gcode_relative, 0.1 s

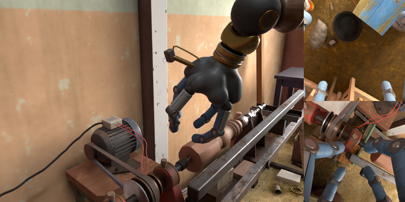R 592 -584 945, 29 -37 -88, -92 -36 -15, 59, tips 0 -39 178, 40 0 179, 0 40 179, -40 0 179. L 585 -33 1054, 1 -10 -100, -92 -38 3, 195, tips 0 110 179, 110 0 179, 0 -110 179, -110 0 179. Camera 802 -101 1171, -23 -92 -30, -97 25 -3

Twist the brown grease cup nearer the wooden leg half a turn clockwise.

M2
